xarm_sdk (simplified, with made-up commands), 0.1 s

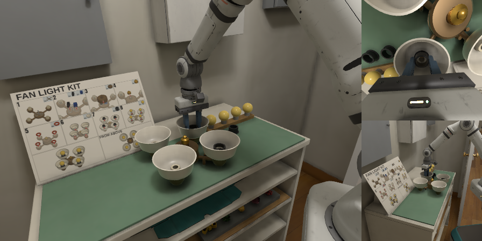R 552 -214 74, 1 -1 -100, 61 79 0, 35. Base. Camera 216 378 429, 49 -76 -43, -85 -52 -7
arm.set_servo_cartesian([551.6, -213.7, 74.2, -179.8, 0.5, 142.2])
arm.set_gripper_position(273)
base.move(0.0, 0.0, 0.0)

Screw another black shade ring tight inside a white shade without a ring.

arm.set_servo_cartesian([551.7, -213.6, 74.2, -180.3, 0.4, 113.2])
arm.set_gripper_position(0)
base.move(0.1, 0.0, 0.0)
